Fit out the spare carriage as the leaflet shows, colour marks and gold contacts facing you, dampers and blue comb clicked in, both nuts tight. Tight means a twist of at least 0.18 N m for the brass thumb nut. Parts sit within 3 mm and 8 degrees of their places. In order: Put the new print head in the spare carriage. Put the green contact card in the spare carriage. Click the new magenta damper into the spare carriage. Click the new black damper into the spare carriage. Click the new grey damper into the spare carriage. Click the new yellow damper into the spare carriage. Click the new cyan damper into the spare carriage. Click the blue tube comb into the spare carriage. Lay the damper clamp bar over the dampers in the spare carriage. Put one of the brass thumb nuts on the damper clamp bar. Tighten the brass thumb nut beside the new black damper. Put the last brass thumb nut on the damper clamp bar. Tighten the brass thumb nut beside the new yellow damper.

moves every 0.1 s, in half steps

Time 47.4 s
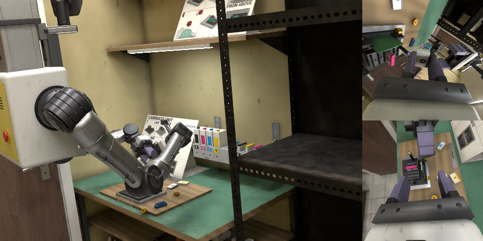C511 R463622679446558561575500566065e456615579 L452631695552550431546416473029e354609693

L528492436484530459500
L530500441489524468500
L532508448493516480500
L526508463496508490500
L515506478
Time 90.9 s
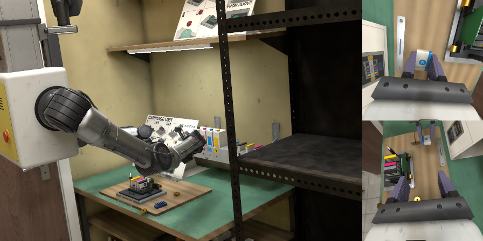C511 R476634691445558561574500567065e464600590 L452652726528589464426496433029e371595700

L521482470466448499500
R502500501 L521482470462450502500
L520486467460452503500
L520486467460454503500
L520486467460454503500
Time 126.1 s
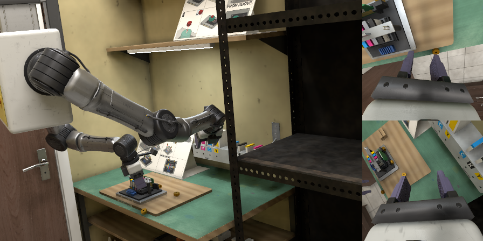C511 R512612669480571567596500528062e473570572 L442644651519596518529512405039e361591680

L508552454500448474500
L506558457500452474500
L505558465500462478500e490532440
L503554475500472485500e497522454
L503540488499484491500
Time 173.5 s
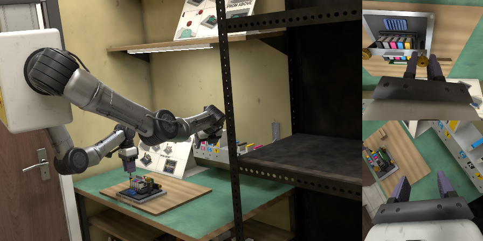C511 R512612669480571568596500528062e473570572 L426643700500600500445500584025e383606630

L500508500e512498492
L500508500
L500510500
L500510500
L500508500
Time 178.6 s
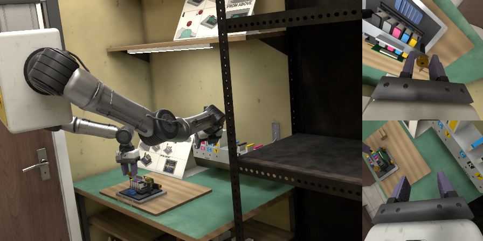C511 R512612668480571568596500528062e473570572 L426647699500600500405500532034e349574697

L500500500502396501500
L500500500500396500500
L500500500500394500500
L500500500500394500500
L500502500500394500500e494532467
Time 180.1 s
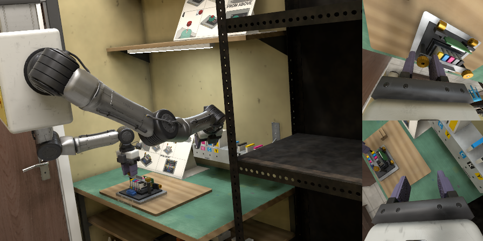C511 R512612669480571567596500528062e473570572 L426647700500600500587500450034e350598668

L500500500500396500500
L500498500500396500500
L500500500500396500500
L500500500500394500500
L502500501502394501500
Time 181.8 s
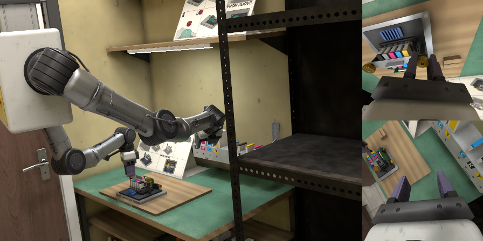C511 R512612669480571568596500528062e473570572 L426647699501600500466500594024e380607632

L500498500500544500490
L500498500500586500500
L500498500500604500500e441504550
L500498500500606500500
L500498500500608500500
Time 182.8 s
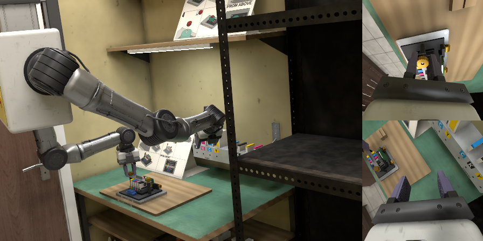C511 R512612669480571568596500528062e473570572 L426648700500600500597500523024e356604656

L500498500500606500500
L500498500500606500500
L500498500500606500500
L500498500500606500500
L500498500500604500500
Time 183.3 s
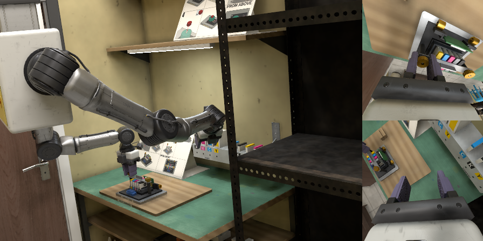C511 R512612669480571568596500528062e473570572 L426648699500600500573500432024e349596672

L498498499500604500500
L498498499500606500500
L498498499500606500500
L498498499500606500500
L497498501500606500500
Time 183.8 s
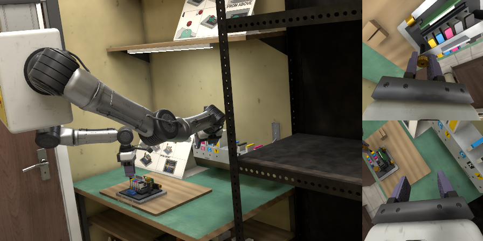C511 R512612669480571568596500528062e473570572 L426648699500600500494500400024e347587684

L499498502500606500500
L499498502500606500500
L499498502500606500500
L499498502500606500500
L499498502500606500500
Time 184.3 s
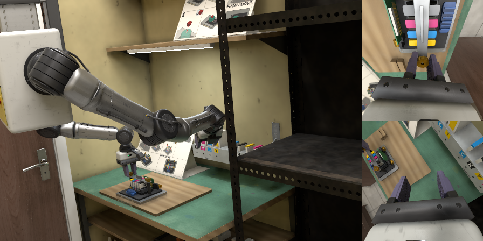C511 R512612668480571568596500528062e473570572 L426648699500600500409500458024e347578693

L499498502500606500500
L499498502502606501500
L499498502502606501500
L499498502500604500500
L499498502500604500510
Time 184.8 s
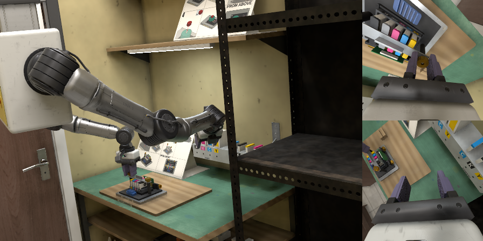C511 R512612668480571568596500528062e473570572 L426648699500600500410500544024e350572699

L499496502500604500500
L499496502500598500500
L500498500500562500500
L503500499500524500500
hold
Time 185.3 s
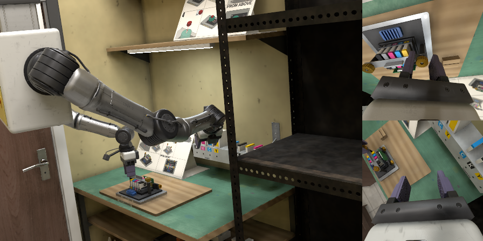C511 R512612669480571568596500528062e473570572 L425647699500600500465500594034e351568702

L502500501500492500500
L500500500500454500500e493514491
L500500500500416500500
L498500499500398500500
L499500502500396500500
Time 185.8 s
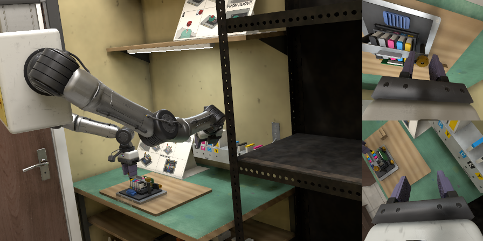C511 R512612668480571567596500528062e473570572 L426647699500600500431500572034e350571700

L500500500500394500500
L501500498500394500500
L500500500500396500500
L500500500500396500500
L500502500502394501500e492530471
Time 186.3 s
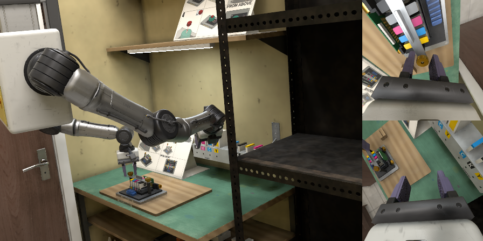C511 R512612669480571568596500528062e473570572 L426647700500600500404500473034e348577695

L500502500500394500500
L501500498500396500500
L500500500500396500500
L500500500500394500500
L500500500500394500500
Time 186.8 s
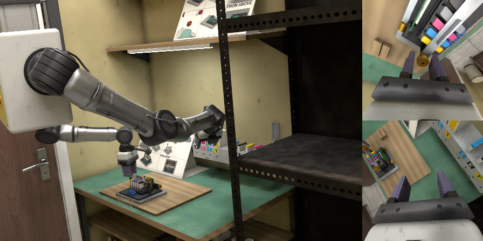C511 R512612669480571568596500528062e473570572 L426647700501600500469500405034e346585687

L500500500500396500500
L500500500499396502500e506538453
L500500500499394502500
L501502498500394500500
L500502500502394501500
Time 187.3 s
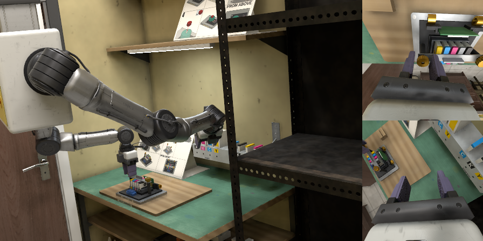C511 R512612668480571567596500528062e473570572 L426647700500600499562499422034e348594674

L500500500502396501500
L503500499500396500500
L501500498500396500500
L500500500500396500500
L500500500500396500500
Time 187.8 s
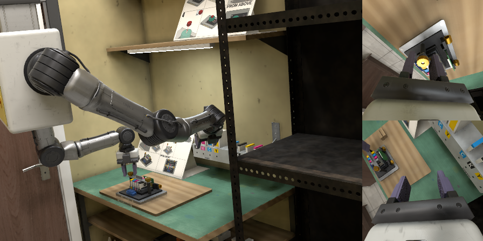C511 R512612668480571567596500528062e473570572 L426647699500600500600500507034e354602660

L500500500500394500500
L500500500501394503500
L502500501501396503500
L502500501500396500500e547510448
L501500498500394500500
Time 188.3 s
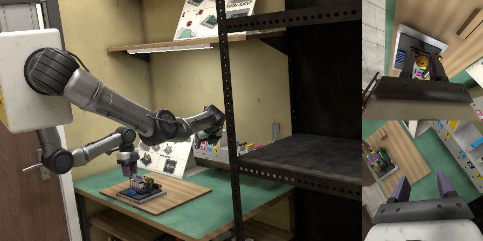C511 R512612668480571567596500528062e473570572 L426647700500600499549500587034e366607644

L500498500502394501483
L503500499502396501500
L502500501502404501500e551496460
L500500500500440500500
L499498502500478500500
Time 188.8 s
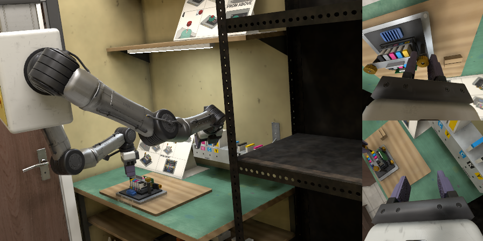C511 R512612668480571568596500528062e473570572 L426647699501600500467500594026e379607633

hold
hold
hold
L500498500500502500490
hold
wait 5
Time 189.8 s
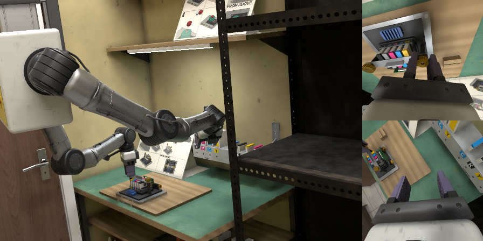C511 R512612668480571568596500528062e473570572 L426647699500600500466500594025e379607632

L502496501502542501500
L502496501502586501500
L500496500500606500500e440502551
L500496500500606500500
L500496500500606500500
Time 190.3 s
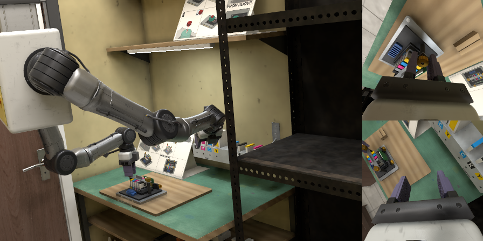C511 R512612669480571568596500528062e473570572 L426647699500600500535500594025e368607642

L500496500500606500500
L500496500500606500500e451486562
L500496500500604500500
L499496502500604500500
L499496502500604500500
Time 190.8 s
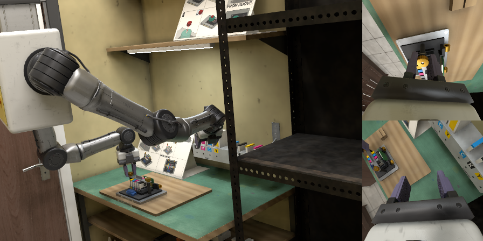C511 R512612668480571568596500528062e473570572 L426647699500600500597500523024e356604657

L499496502500606500500
L499496502500606500500
L499496502500606500500
L499496502500604500500
L499496502500604500500
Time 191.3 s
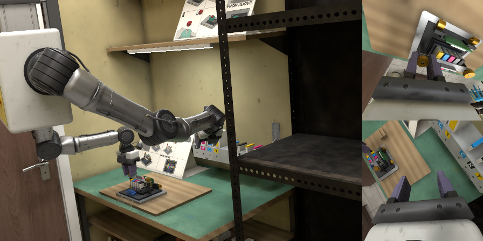C511 R512612668480571568596500528062e473570572 L426648699500600500573500432024e349596672

L499496502500606500500
L499496502500604500500
L500496500501604498500
L500496500501606498500
L500496500500606500500
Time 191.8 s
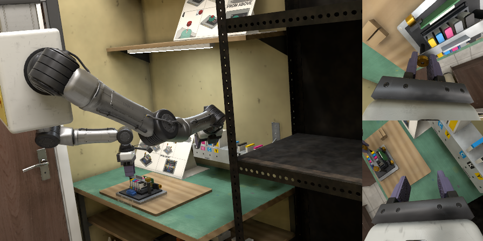C511 R512612669480571568596500528062e473570572 L426648699501600500484500401024e346586685

L500496500502606501500
L500496500502604501500
L500496500500606500500
L500496500500606500500
L500496500500606500500
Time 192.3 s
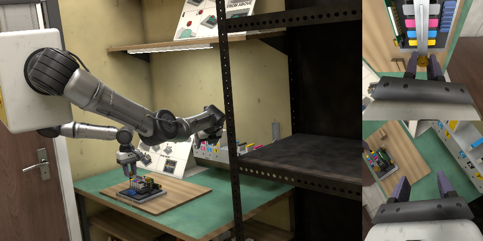C511 R512612669480571568596500528062e473570572 L426648699500600500409500458024e347578694

L500496500500606500500
L500496500500606500500
L500496500500606500500
L500496500500606500500
L500496500500606500510
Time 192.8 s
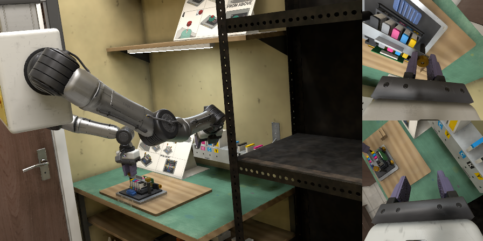C511 R512612669480571568596500528062e473570572 L426648699500600500415500553024e350571699

L500496500500606500500
L500496500500598500500
L499496502500562500500
L499496502500522500500
hold
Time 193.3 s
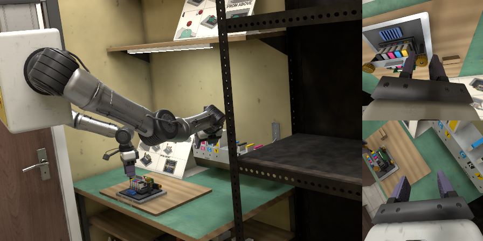C511 R512612669480571568596500528062e473570572 L425647700500600500466500594034e351567702

L503500499500492500500
L503500499500456500500
L500500500500416500500e491520485
L500500500500398500500
L500500500500396500500
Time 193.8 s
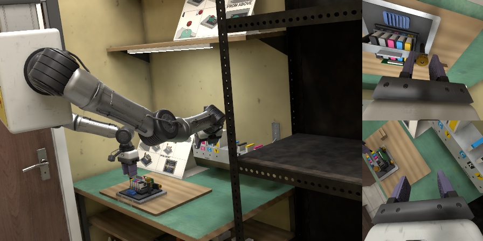C511 R512612669480571568596500528062e473570572 L426647700500600500431500573034e350571700

L500500500500394500500
L500500500500394500500
L500500500502394501500
L500500500502394501500
L501500498500394500500
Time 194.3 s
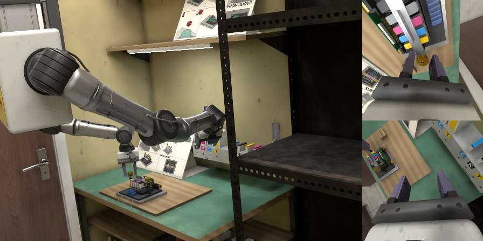C511 R512612669480571568596500528062e473570572 L426647700500600500401500483034e348576695

L500500500500394500500e492532471
L500500500500396500500
L500502500500396500500
L500500500500394500500
L500500500500394500500
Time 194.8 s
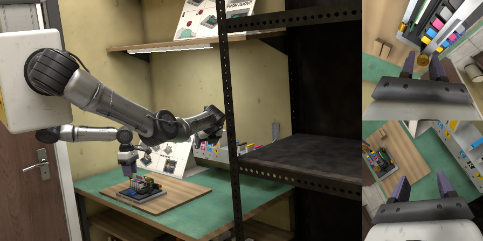C511 R512612668480571567596500528062e473570572 L426647700500600500459500409034e346584687

L501500498500394500500
L501500498500396500500
L500500500500396500500
L500500500499394502500
L500502500499394502500e515536446
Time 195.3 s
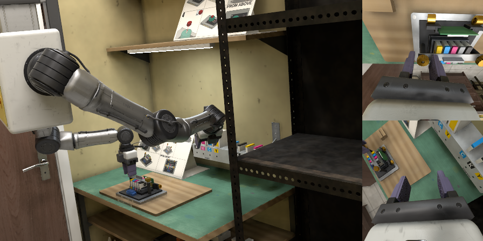C511 R512612668480571567596500528062e473570572 L426647700501600500553499416034e348593676

L500502500502396501500
L500500500502396501500
L500500500500396500500
L500500500500396500500
L501500498500396500500
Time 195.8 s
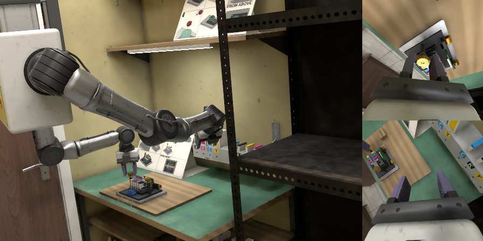C511 R512612669480571568596500528062e473570572 L426647700500600500600500497034e353602661

L502500501502396501500
L502500501502396501500
L500500500500396500500
L501500498500394500500
L500500500500396500500e549508449
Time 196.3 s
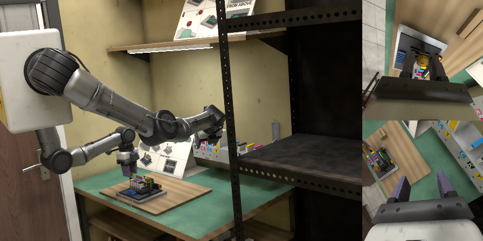C511 R512612669480571567596500528062e473570572 L425647700501600500549500587034e365607644

L502500501499396502483
L501498503501396503500
L503500499502402501500
L501500498502438501500e530498473
hold
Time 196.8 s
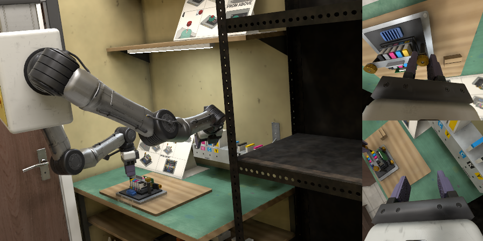C511 R512612668480571568596500528062e473570572 L426647699500600500467500594025e378607633

L500500500500498500500
hold
L500500500500500500490
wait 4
L500502500
hold
hold
L500502500500544500500
L500502500500588500500
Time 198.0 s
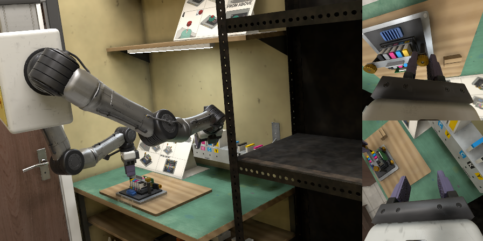C511 R512612668480571567596500528062e473570572 L426647699500600500477500597025e376607634

L499502502500606500500e440500551
L499502502500608500500
L499502502500606500500
L499502502500608500500
L499502502500608500500e449486563
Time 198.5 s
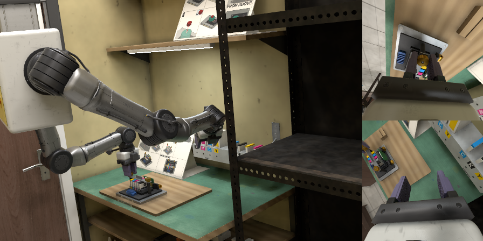C511 R512612668480571568596500528062e473570572 L426647699500600500568500574025e362606648

L499502502500606500500
L499502502500606500500
L499502502500608500500
L499502502501608498500
L499500502501606498500
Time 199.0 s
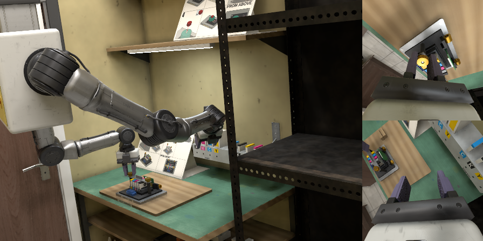C511 R512612668480571568596500528062e473570572 L426647699500600500599500484025e352600664

L499500502500606500500
L499500502500608500500
L499500502502608501500
L499500502502606501500
L499500502500606500500
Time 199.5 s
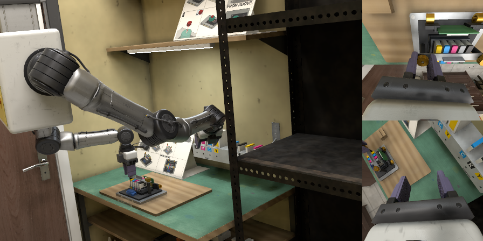C511 R512612668480571568596500528062e473570572 L426647699500600500542500409025e347592678

L499500502500608500500
L499500502500608500500
L500500500500606500500
L500500500500606500500
L500500500500606500500
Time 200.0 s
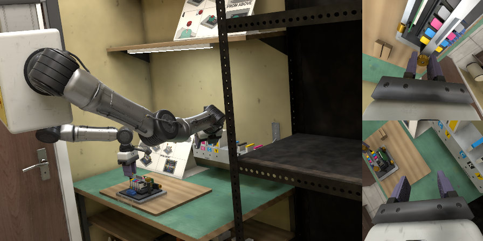C511 R512612669480571568596500528062e473570572 L426647699500600500447500415025e347582689

L500500500500606500500
L500500500500606500500
L500500500500606500500
L500500500500606500500
L500500500500606500500
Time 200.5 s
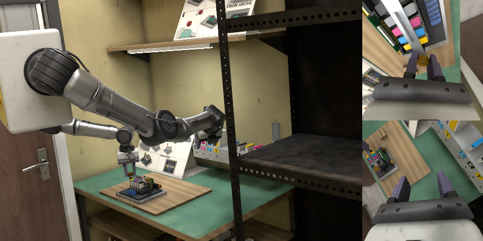C511 R512612669480571568596500528062e473570572 L426647699500600500400500497025e348575697

L500500500500606500500
L500500500500604500500
L499500502500604500510
L499500502500606500509
L499500502500600500500
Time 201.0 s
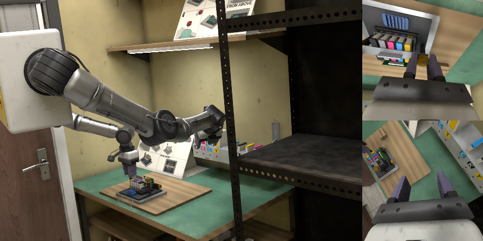C511 R512612668480571568596500528062e473570572 L426647699500600500434500575025e351569701

L499500502500562500500
hold
hold
L501500498500492500500
L501500498500456500500
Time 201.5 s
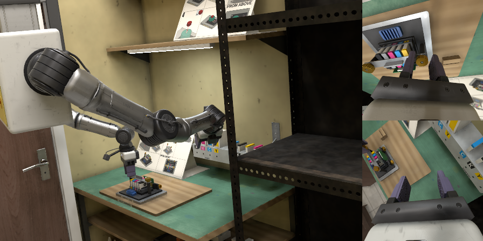C511 R512612668480571568596500528062e473570572 L426647700500600500466500594034e351567702

L500500500500418500500
L500500500500398500500
L500500500500394500500e489524480
L500500500500394500500
L498500499500394500500
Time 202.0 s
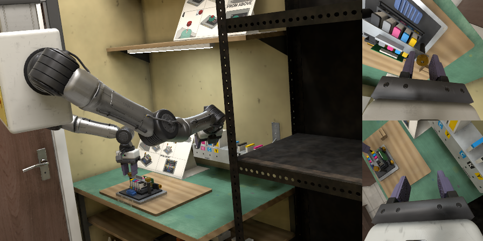C511 R512612668480571567596500528062e473570572 L426647699500600500405500532034e349573698

L500500500500394500500
L500500500500396500500
L500502500500396500500
L500500500502394501500
L500500500500394500500
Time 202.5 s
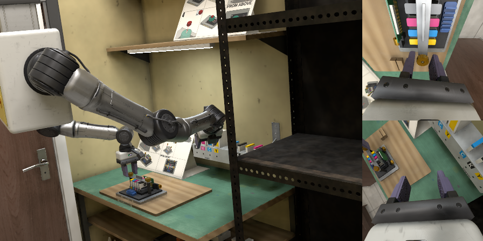C511 R512612669480571568596500528062e473570572 L426647700500600500415500447034e347579693

L500500500500394500500e496534466
L500500500500396500500
L501502498500396500500
L500500500500394500500
L500500500500394500500
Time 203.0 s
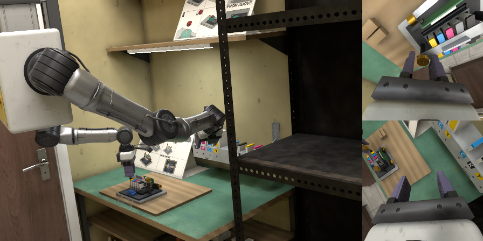C511 R512612669480571568596500528062e473570572 L426647700501600500507500400034e346587684

L500500500500394500500
L500502500499396502500
L500500500499396502500
L500500500502396501500
L501500498502394501500
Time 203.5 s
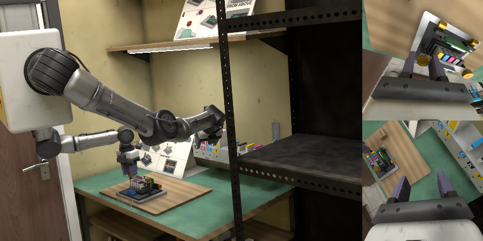C511 R512612669480571568596500528062e473570572 L426647700500600500587500450034e349596671

L501500498500394500500
L502500501500396500500
L502500501500394500500
L500500500500394500500
L500500500502396501500
